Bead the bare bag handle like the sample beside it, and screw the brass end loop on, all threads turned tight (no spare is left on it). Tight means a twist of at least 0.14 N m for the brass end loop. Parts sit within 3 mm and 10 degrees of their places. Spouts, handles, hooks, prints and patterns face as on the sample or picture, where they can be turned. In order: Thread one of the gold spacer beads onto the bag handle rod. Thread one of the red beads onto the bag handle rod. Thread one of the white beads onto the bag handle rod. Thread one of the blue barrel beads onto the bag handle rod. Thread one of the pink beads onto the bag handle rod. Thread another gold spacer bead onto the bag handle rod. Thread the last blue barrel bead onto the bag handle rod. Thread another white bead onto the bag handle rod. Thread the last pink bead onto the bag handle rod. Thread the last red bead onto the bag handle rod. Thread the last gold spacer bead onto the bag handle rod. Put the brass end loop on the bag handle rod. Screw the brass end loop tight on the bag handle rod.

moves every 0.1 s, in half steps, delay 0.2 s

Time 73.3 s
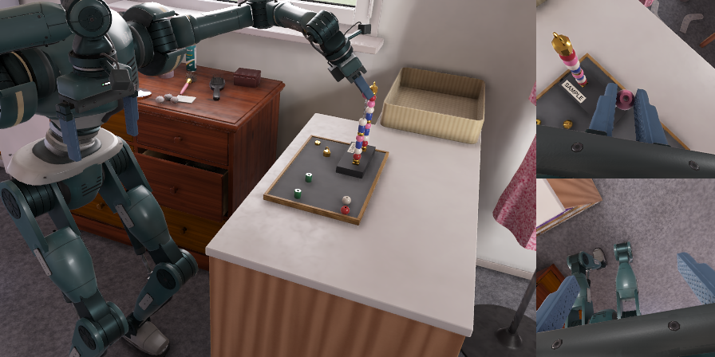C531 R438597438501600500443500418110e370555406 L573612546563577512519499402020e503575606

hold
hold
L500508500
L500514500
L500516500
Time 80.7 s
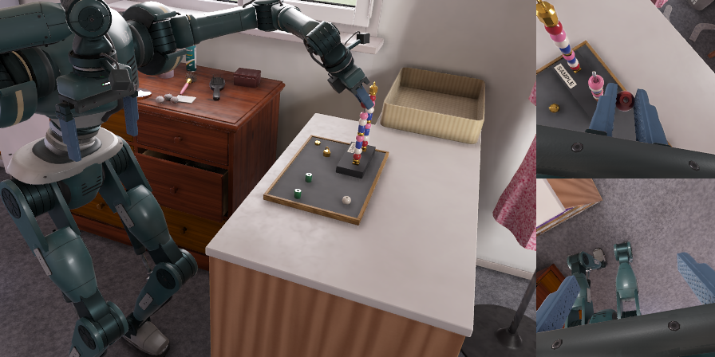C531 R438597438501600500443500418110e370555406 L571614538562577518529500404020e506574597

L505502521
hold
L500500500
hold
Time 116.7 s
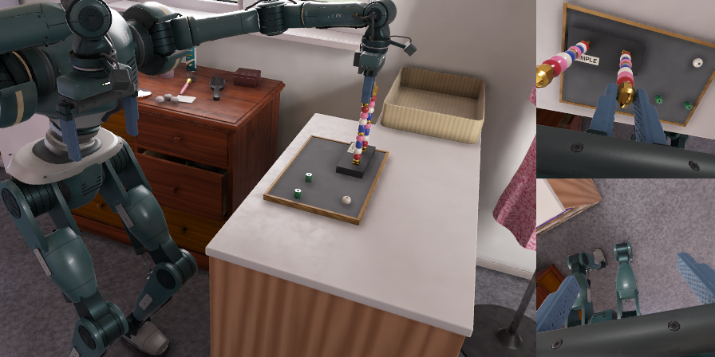C531 R438597438501600500443500418110e370555406 L572616548500600500463501407020e510574586

L500500500498500500510
hold
hold
hold
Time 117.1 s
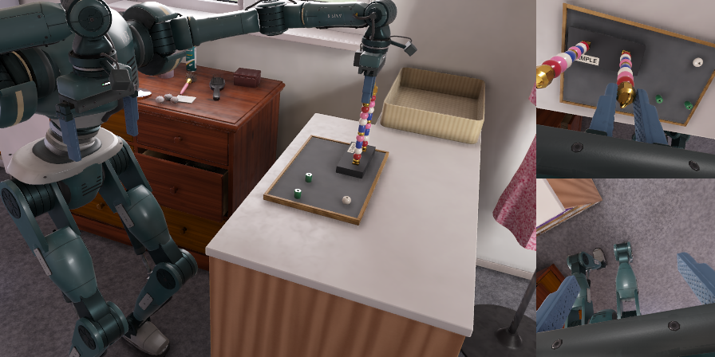C531 R438597438501600500443500418110e370555406 L572616548500600500463500407027e509574587

L500500500500492500500
L500500500500456500500
L500500500500416502500
L500500500500396502500e500494498
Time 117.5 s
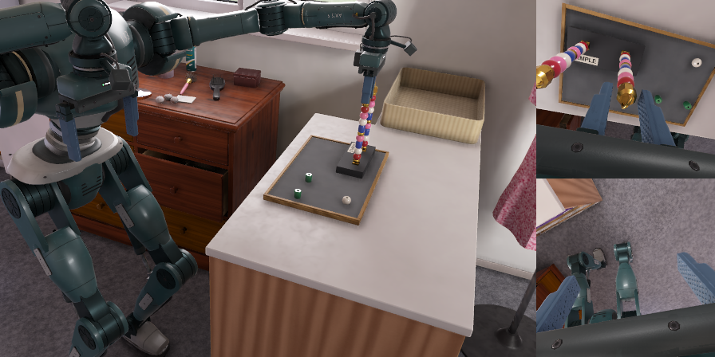C531 R438597438501600500443500418110e370555406 L572616547500600500468500405030e509574587

L500500500500392502500
L500500500500392500500
L500500500500392502500
L500500500500392502500
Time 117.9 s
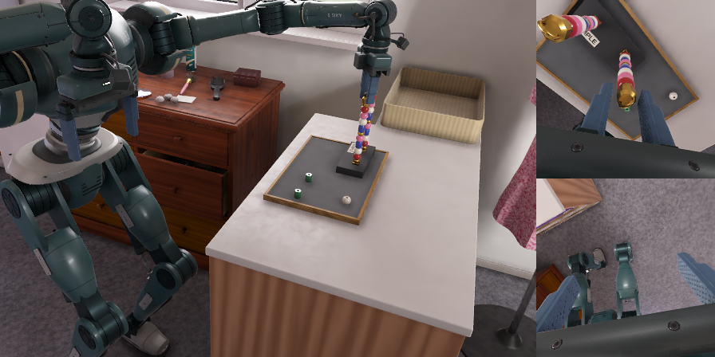C531 R438597438501600500443500418110e370555406 L572616548500600500531500405030e509574587

L500500500500392502500
L500500500500392500500
L500500500500392500500e497494504
L500500500500392502500
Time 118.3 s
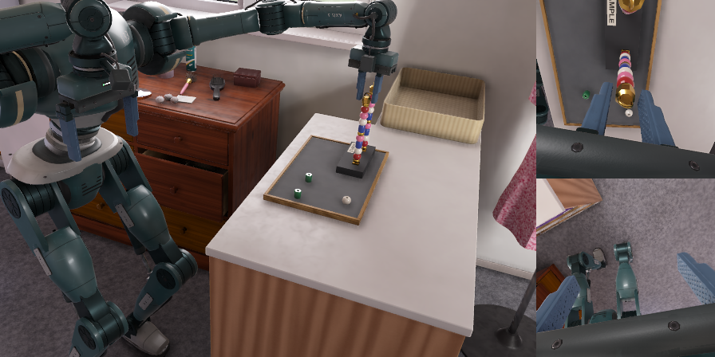C531 R438597438501600500443500418110e370555406 L572617547500600500593500464030e509574586

L500498500500392502500
L500500500500392502500
L500500500500392500500
L500500500500392500500
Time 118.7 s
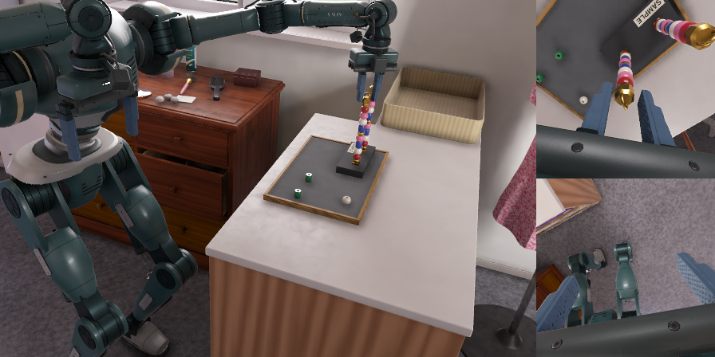C531 R438597438501600500443500418110e370555406 L572616547500600500592500540030e509573586

L500500500500392502500
L500500500500392502500
L500500500500392502500
L500500500500392500500e498492502
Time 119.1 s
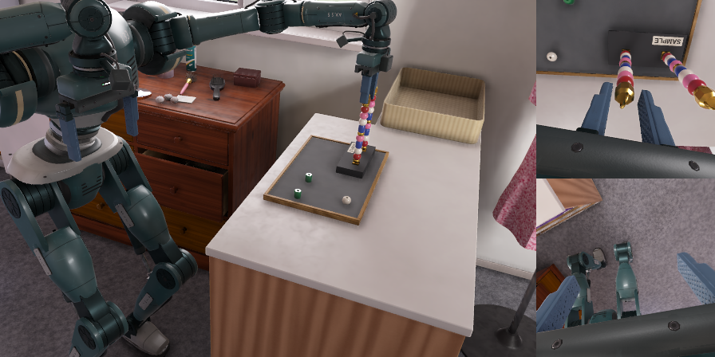C531 R438597438501600500443500418110e370555406 L572616548500600500545500589030e509573586

L500500500500392500500
L500500500500392502500
L500500500500392502500
L500500500500392502500
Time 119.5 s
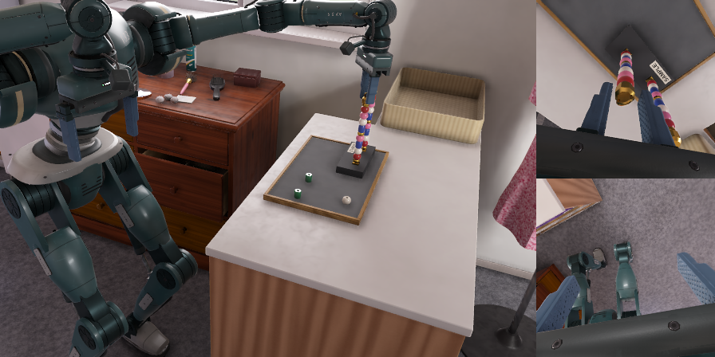C531 R438598438501600500443500418110e370555406 L572617548500600500469500595030e509572587

L500500500500400500500
L500500500500436500500
L500500500500474500500
hold
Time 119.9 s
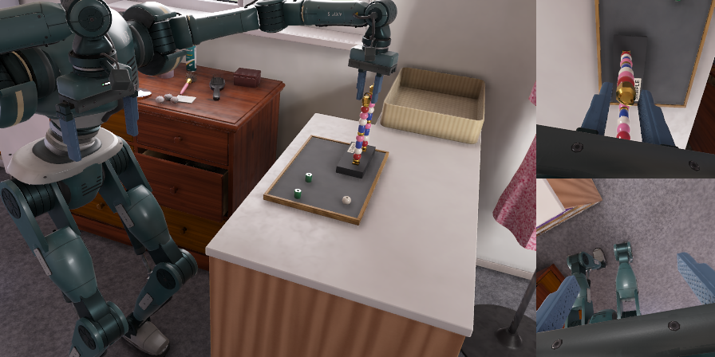C531 R438597438501600500443500418110e370555406 L572617547500600500409500541030e509572587

L500500500500500500470
hold
hold
hold
